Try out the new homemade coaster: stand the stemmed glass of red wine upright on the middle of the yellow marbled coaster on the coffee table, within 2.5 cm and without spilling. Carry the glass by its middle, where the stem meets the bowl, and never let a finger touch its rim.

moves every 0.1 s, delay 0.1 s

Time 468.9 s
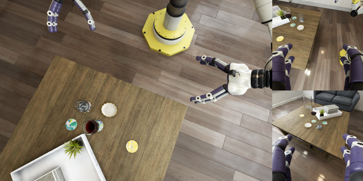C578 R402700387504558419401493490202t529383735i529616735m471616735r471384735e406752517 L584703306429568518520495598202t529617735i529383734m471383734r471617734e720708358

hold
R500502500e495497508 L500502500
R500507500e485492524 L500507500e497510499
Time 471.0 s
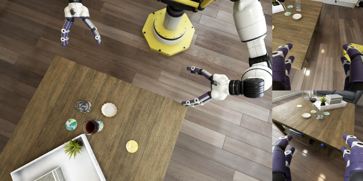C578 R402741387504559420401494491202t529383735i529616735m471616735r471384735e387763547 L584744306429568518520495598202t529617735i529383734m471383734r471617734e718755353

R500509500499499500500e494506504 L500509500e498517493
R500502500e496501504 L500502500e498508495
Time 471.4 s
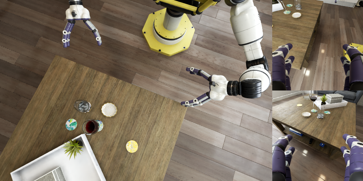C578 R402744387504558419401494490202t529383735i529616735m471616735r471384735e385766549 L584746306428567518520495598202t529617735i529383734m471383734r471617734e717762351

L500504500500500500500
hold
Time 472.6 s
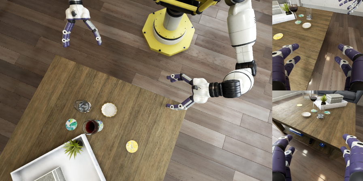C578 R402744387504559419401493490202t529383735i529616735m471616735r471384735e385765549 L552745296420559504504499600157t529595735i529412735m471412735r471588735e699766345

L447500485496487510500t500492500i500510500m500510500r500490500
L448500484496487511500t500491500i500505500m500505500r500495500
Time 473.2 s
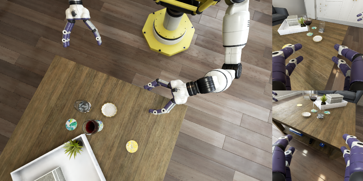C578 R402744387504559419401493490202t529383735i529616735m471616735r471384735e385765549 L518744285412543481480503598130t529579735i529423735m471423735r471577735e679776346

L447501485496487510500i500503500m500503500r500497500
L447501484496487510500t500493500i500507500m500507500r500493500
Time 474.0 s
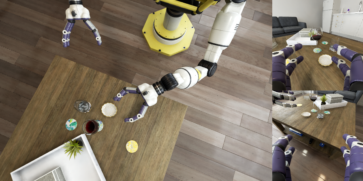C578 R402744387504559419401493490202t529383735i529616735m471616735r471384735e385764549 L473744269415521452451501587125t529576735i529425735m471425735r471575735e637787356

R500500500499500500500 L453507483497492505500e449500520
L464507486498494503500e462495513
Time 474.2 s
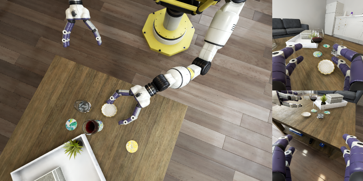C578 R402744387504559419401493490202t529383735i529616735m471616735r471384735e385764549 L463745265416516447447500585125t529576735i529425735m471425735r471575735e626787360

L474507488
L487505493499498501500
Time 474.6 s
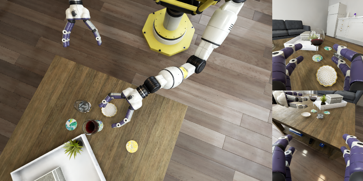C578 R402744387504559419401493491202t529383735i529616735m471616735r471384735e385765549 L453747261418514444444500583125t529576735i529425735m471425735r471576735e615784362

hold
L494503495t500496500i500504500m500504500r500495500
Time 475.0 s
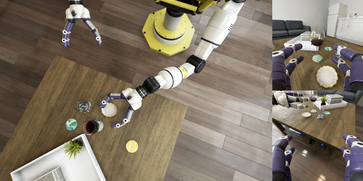C578 R402744387504558419401493490202t529383735i529616735m471616735r471384735e385765549 L452748260418514444444500583122t529574735i529426735m471426735r471574735e614784363

L479505483t500496500
L476506481i500505500m500505500r500495500
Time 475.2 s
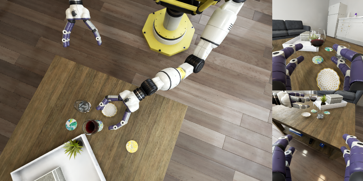C578 R402744387504558419401493491202t529383735i529616735m471616735r471384735e385765549 L448749256418514444444500583120t529574734i529428735m471428735r471572735e610781362

L474506480t500496500i500505500m500505500r500495500
L474505482t500496500i500505500m500505500r500495500
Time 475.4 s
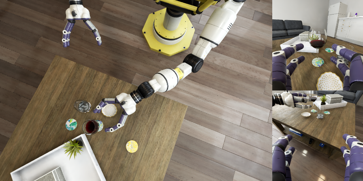C578 R402744387504559419401493491202t529383735i529616735m471616735r471384735e385765549 L442750252418513444444500583114t529570735i529431735m471431735r471569735e606776361

L475504483t500495500
L478503485t500498500
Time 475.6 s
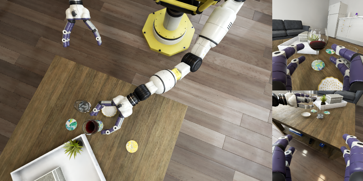C578 R402744387504559419401493491202t529383735i529616735m471616735r471384735e385765549 L436751248418513445444500583108t529568735i529434735m471434735r471566735e601770360

L482503487t500495499i500508499m500508499r500491499e481472498
L487502491t500498500i500503500m500503500r500497500e486478499
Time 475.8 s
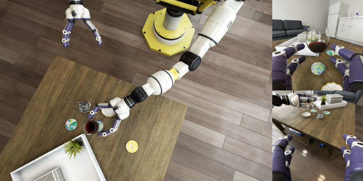C578 R402744387504559419401493491202t529383735i529616735m471616735r471384735e385765549 L432752245418513444444500583105t529566735i529435735m471435735r471565735e596763360

L492502493t500499500i500499500m500499500r500501500e490485500
Le494493500
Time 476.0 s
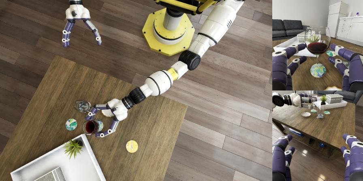C578 R402744387504559419401493491202t529383735i529616735m471616735r471384735e385765549 L429752244418513444444500583099t529563734i529439734m471439734r471561734e593758360

L499500499t500501500i500497500m500497500
L500500500i500499500m500499500
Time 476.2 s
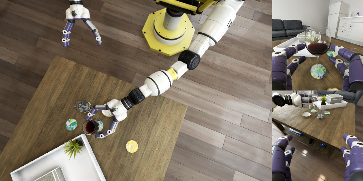C578 R402744387504558419401493490202t529383735i529616735m471616735r471384735e385765549 L429752243418513444444500583102t529564734i529436735m471436735r471564735e592756359

R500500500
Lt500495500i500505500m500505500r500495500
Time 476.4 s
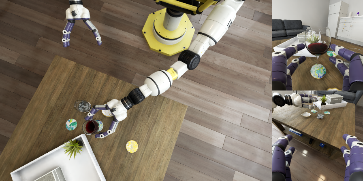C578 R402744387504558419401493490202t529383735i529616735m471616735r471384735e385765549 L429752243418514444444500583103t529564734i529436735m471436735r471564735e592756360

hold
Lt500495500i500505500m500505500r500495500
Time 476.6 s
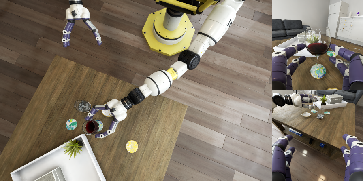C578 R402744387504558419401493490202t529383735i529616735m471616735r471384735e385765549 L429752243418514444443500582099t529562734i529437735m471437735r471563735e592756360

Lt500495500i500505500m500505500r500495500
Lt500495500i500505500m500505500r500495500
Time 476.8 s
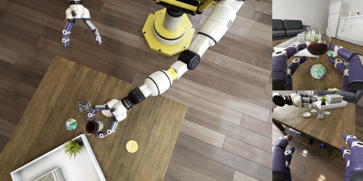C578 R402744387504558419401493490202t529383735i529616735m471616735r471384735e385765549 L429752243418514444443500582094t529559735i529440735m471440735r471560735e592756360

Lt500495500i500505500m500505500r500495500
Lt500495500i500505500m500505500r500495500
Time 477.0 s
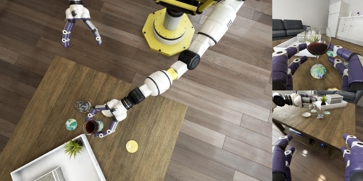C578 R402744387504558419401493490202t529383735i529616735m471616735r471384735e385765549 L429752243418514444443500582087t529556735i529443735m471443735r471557735e592756360

Lt500499500i500505500m500505500r500495500
Lt500501500i500500499m500505500r500495500
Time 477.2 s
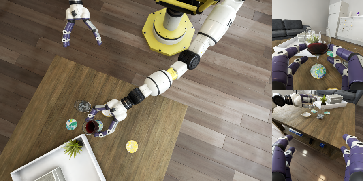C578 R402744387504558419401493490202t529383735i529616735m471616735r471384735e385765549 L429752243418514444443500582085t529555735i529444735m471446735r471554735e592756360

Lt500501500i500499500m500505500r500495500
Li500499500m500505500r500495500
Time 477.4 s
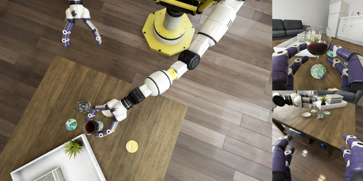C578 R402744387504558419401493490202t529383735i529616735m471616735r471384735e385765549 L429752243418514444443500582086t529556735i529444734m471449735r471551735e592756360

Lm500505500r500495500
Lm500505500r500495500
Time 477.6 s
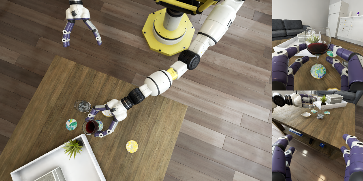C578 R402744387504558419401493490202t529383735i529616735m471616735r471384735e385765549 L429752243418514444443500582087t529556735i529443735m471451735r471549735e592756360

Lm500505500r500495500
Lm500505500r500495500
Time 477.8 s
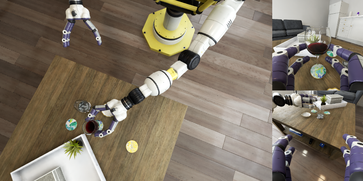C578 R402744387504558419401493490202t529383735i529616735m471616735r471384735e385765549 L429752243418514444443500582087t529556735i529444735m471454735r471546735e592756360

Lm500505500r500495500
Lm500505500r500495500
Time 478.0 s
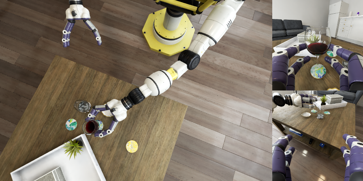C578 R402744387504558419401493490202t529383735i529616735m471616735r471384735e385765549 L429752243418514444443500582087t529556735i529444735m471457735r471543735e592756360

Lm500505500r500495500
Lm500505500r500495500
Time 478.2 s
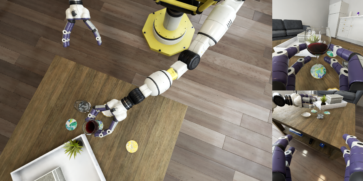C578 R402744387504558419401493490202t529383735i529616735m471616735r471384735e385765549 L429752243418514444443500582087t529556735i529444735m471460735r471540735e592756360

Lm500505500r500495500
Lm500505500r500495500
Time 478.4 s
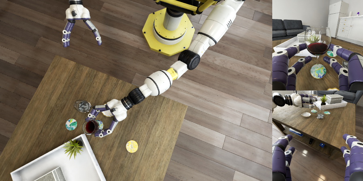C578 R402744387504558419401493490202t529383735i529616735m471616735r471384735e385765549 L429752243418514444443500582087t529556735i529444735m471463735r471537735e592756360

Lm500505500r500495500
Lm500505500r500495500
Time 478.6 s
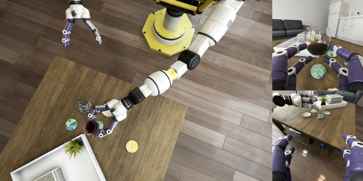C578 R402744387504558419401493490202t529383735i529616735m471616735r471384735e385765549 L429752243418514444443500582087t529556735i529444735m471466735r471534735e592756360

Lm500505500r500495500
Lm500505500r500495500
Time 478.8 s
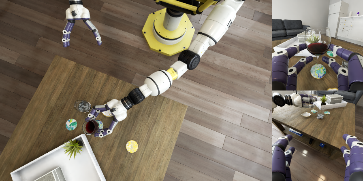C578 R402744387504558419401493490202t529383735i529616735m471616735r471384735e385765549 L429752243418514444443500582087t529556735i529444735m471469735r471531735e592756360

Lm500505500r500495500
Lm500505500r500495500
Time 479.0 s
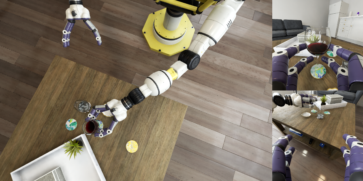C578 R402744387504558419401493490202t529383735i529616735m471616735r471384735e385765549 L429752243418514444443500582087t529556735i529444735m471472735r471528735e592756360

Lm500505500r500495500
Lm500505500r500495500
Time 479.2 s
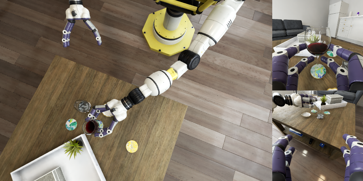C578 R402744387504558419401493490202t529383735i529616735m471616735r471384735e385765549 L429752243418514444443500582087t529556735i529444735m471475735r471525735e592756360

Lm500505500r500495500
Lm500505500r500495500
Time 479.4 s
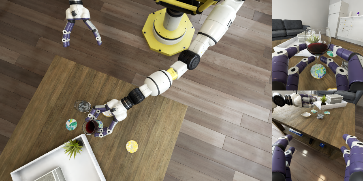C578 R402744387504558419401493490202t529383735i529616735m471616735r471384735e385765549 L429752243418514444443500582087t529556735i529444735m471478735r471522735e592756360

Lm500505500r500495500
Lm500505500r500495500
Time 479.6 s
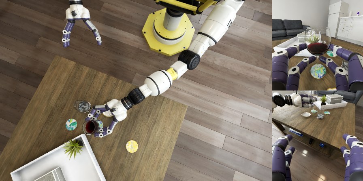C578 R402744387504558419401493490202t529383735i529616735m471616735r471384735e385765549 L429752243418514444443500582087t529556735i529444735m471480735r471519735e592756360

Lm500505500r500495500
Lm500505500r500495500
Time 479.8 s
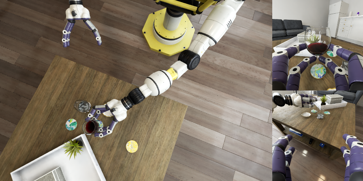C578 R402744387504558419401493490202t529383735i529616735m471616735r471384735e385765549 L429752243418514444443500582087t529556735i529444735m471483735r471517735e592756360

Lm500501500r500499500
Lt500496499i500506499m500505497r500495497
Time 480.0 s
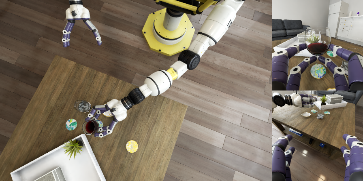C578 R402744387504558419401493490202t529383735i529616735m471616735r471384735e385765549 L429752243418514444443500582087t529556735i529443735m471485735r471516735e592756360

Lt500492498i500511498m500510495r500490495
Lt500489498i500515498m500514494r500486494
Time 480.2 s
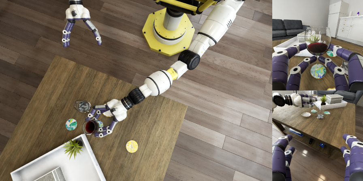C578 R402744387504558419401493490202t529383735i529616735m471616735r471384735e385765549 L429752243418514444443500582084t529555734i529445734m471485734r471515735e592756360

Lt500491499
hold
